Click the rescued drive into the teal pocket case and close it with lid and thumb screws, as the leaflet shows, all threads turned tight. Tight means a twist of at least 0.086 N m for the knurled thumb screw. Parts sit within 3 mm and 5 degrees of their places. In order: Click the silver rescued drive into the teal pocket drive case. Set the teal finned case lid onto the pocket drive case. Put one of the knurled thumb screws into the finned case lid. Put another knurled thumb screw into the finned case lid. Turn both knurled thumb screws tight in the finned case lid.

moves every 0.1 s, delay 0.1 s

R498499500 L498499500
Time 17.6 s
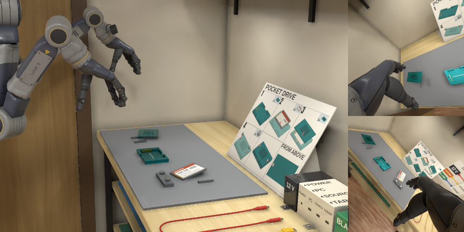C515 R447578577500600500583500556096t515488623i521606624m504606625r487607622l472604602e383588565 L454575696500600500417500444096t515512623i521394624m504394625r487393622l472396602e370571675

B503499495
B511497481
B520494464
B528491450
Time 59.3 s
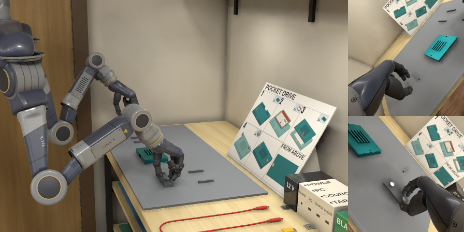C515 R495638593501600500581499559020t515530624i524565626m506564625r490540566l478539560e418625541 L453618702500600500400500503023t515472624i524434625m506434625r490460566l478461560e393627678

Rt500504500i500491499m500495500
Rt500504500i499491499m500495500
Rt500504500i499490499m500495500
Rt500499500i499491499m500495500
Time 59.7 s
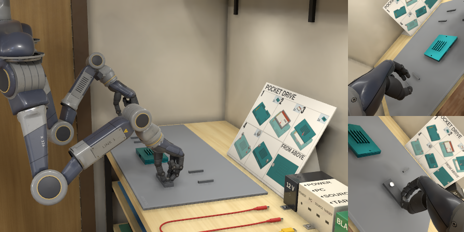C515 R495638593501600500581499559010t515534625i524559627m506558626r490540566l478539560e418625541 L453618702500600500400500503023t515472624i524434625m506434625r490460566l478461560e393627678

Rt500502499i499495498m500499499
Rt501507498i499495497m500497498r500500499l501500499
Rt501513496i499495497m500497497r500500497l501500497
Rt501513496m500495498
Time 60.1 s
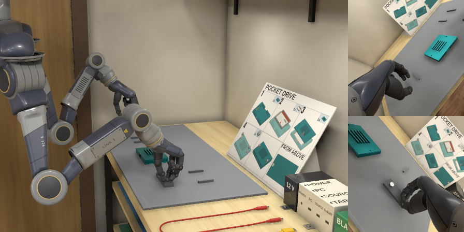C515 R495638593501600500581499559007t515535624i524556626m506557625r490540565l479539559e418625541 L453618702500600500400500503023t515472624i524434625m506434625r490460566l478461560e393627678

Ri498494498r500500497
Rt501510497r500500497l501501497
Ri498493498
R499499499r500500497
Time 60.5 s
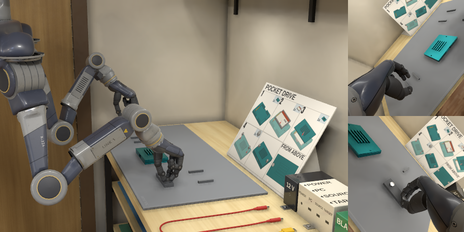C515 R495638593501600500581499559006t515536624i524556626m506557625r490540561l479540555e418625541 L453618702500600500400500503023t515472624i524434625m506434625r490460566l478461560e393627678

R499495499r500500497l500500498
R499488500e510494493
R498482501500499500500r500501497l500500498
R496484510500498500500
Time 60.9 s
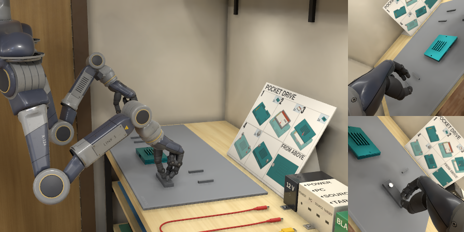C515 R494633593500600500581500559006t515536624i524556626m506557625r490540558l479540553e421623538 L454618702500600500400500503023t515472624i524434625m506434625r490460566l478461560e393627678

R493490525500496500500
R490495537500493500500i499494498m500495497r499501499l500501499
R487498546500492500500
R486499550500491500500
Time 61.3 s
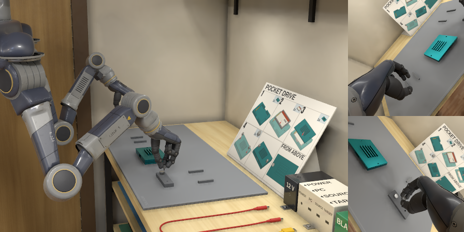C515 R491631608500600500575500566006t515536624i525555626m507557625r490541557l478541551e429621541 L454618702500600500400500503023t515472624i524434625m506434625r490460566l478461560e393627678

R486499550500491500500r500502499l500501499e525491514
R486500550501491500500e525490516
R485500550501491500500
R485499550500491500500
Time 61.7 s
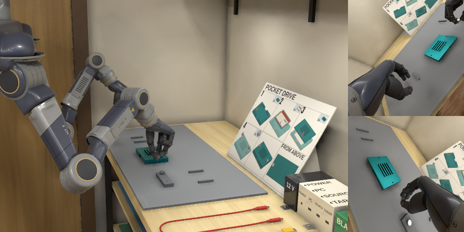C515 R485631631499600500565501576006t515536624i525555626m507557625r490543556l478542551e440617549 L454618702500600500400500503023t515472624i524434625m506434625r490460566l478461560e393627678

R486499550501491499500
R486499550501491499500
R486499549501491500500e519485530
R486499548501491500500e517484531
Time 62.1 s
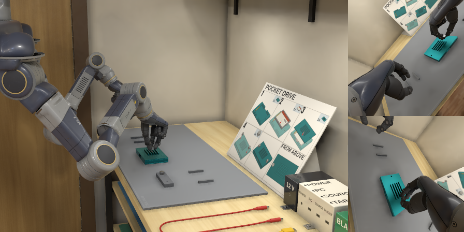C515 R479631654500600499553501584006t515536624i525555626m507557625r490543556l478542551e450611562 L453618702500600500400500503023t515472624i524434625m506434625r490460566l478461560e393627678

R487500546501492500500e513485532
R490502537501493500500
R493507524
R496507511501498499500
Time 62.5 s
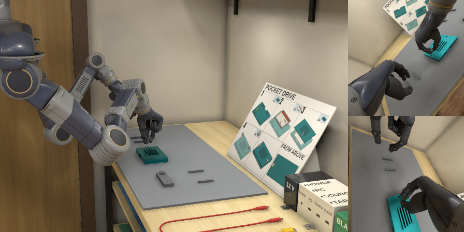C515 R475631670499600500545501589006t515536624i525555626m507557625r490543556l478542551e453607572 L453618703500600500400500503023t515472624i524434625m506434625r490460566l478461560e392627678

R498503503
R500501499500500500500
R500500498
hold
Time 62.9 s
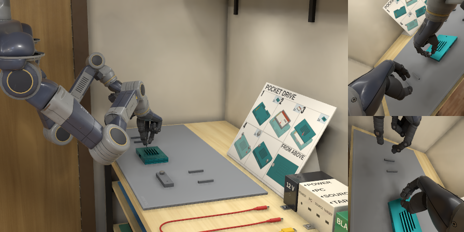C515 R475633671500600500544500590006t515536624i525555626m507557625r490543556l478542551e453607574 L453618702500600500400500503023t515472624i524434625m506434625r490460566l478461560e392627678

R500499499
R502500498
R502501498
R501502498
R500502499
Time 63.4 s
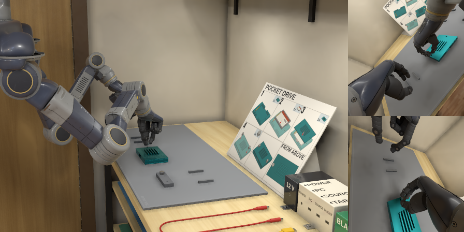C515 R476634671500600500544500590006t515536624i525555626m507557625r490543556l478542551e453607574 L453618702500600500400500503023t515472624i524434625m506434625r490460566l478461560e392627678

R499502499
R498502499
R499503499
hold
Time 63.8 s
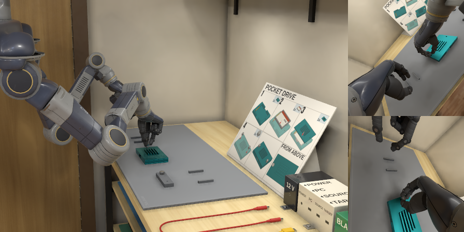C515 R476634671500600500544500590006t515536624i525555626m507557625r490543556l478542551e453607574 L453618702500600500400500503023t515472624i524434625m506434625r490460566l478461560e392627678

R499504499
hold
hold
R499500499
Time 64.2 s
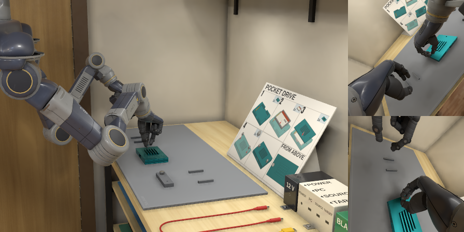C515 R476635671500600500544500590005t515536624i525555626m507557624r490543556l478542551e453607574 L453618702500600500400500503023t515472624i524434625m506434625r490460566l478461560e392627678

R499497499
R500497499t502511497i498495498m499495498
R500498500
R499500499
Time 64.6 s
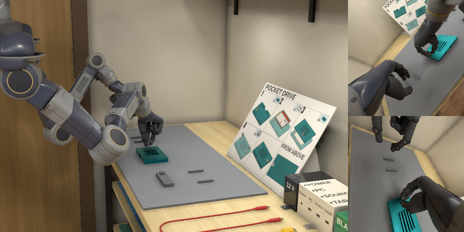C515 R476634671500600500544500590006t515536624i525555626m507557625r490543556l478542551e453607574 L454618703500600500400500503023t515472624i524434625m506434625r490460566l478461560e392627678

R499502499
R500504499
R500504499
R499504499
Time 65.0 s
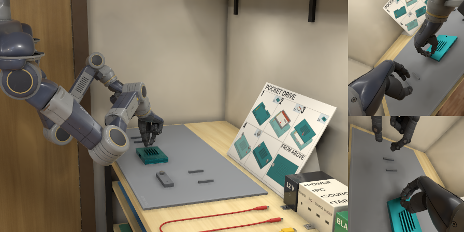C515 R476635671500600500544500590005t515536624i524556626m506557625r490543556l478542551e453607574 L453617702500600500400500503023t515472624i524434625m506434625r490460566l478461560e392627678

hold
hold
R499500499
R499497499
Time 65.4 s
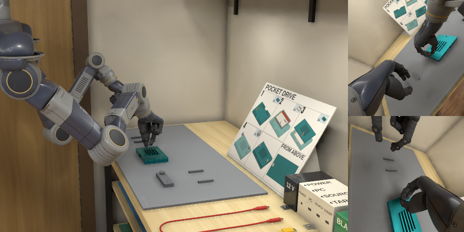C515 R476635671500600500544500590005t515536624i524556626m506557624r490543556l478542551e453607574 L453618702500600500400500503023t515472624i524434625m506434625r490460566l478461560e392627678

R498497499
hold
R498500498
R498503498
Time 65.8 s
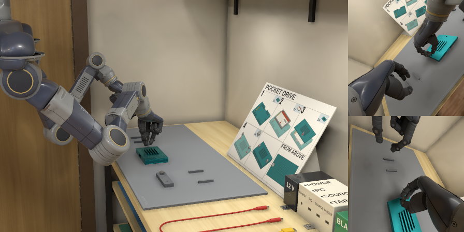C515 R476634671500600500544500590005t515536624i524556626m506557625r490543556l478542551e453607574 L454618703500600500400500503023t515472624i524434625m506434625r490460566l478461560e392627678

R499504499
R500504499
hold
R499500499
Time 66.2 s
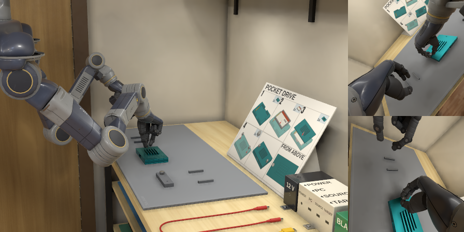C515 R476636671500600500544500590005t515536624i524556626m506557625r490543556l478542551e452608574 L453618703500600500400500503023t515472624i524434625m506434625r490460566l478461560e392627678

R499499499t500507497i499495498m500497499
Rt500507498
hold
Rl500500501
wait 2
R500498498
hold
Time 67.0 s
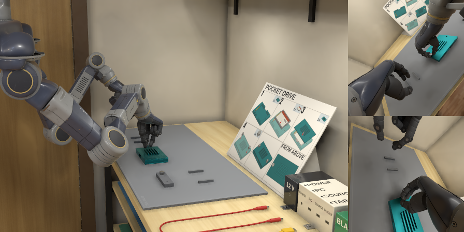C515 R476636671500600500544500590006t515536624i525556626m506557625r490543556l478542551e452608574 L453618703500600500400500503023t515472624i524434625m506434625r490460566l478461560e392627678

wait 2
R499499500t500504499i499498500m500498500
Rt500501500i500500501m500499500
Rt500499500i500502500m500502500
R499499499t500497499i500503499m500503499
Rt500496499i500505499m500504499
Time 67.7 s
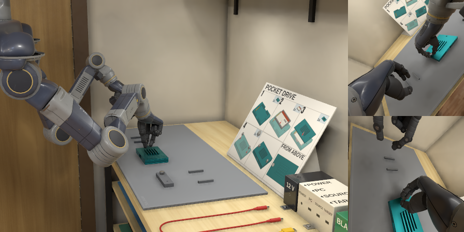C515 R476636671500600500544500590009t515534625i525557626m506558625r490543556l478542551e452608574 L453618702500600500400500503023t515472624i524434625m506434625r490460566l478461560e392627678

Rt500493500i500509500m500508500r500499502l500500501
Rt500495501m500506501r500500504l501497503
Ri499505500r500499504l500499503
Rt500499500r500498506l501498505
